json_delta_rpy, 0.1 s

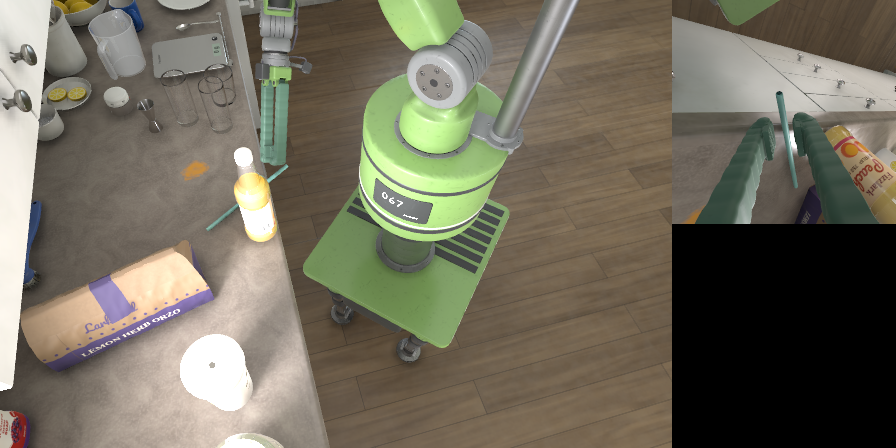R 223 -349 47, 60 28 -75, 19 86 47, 22. Camera 814 180 968, -46 -26 -85, -51 86 0

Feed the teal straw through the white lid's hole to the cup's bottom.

{"arm": {"position": {"x": 1.3, "y": 4.1, "z": -7.0}}}
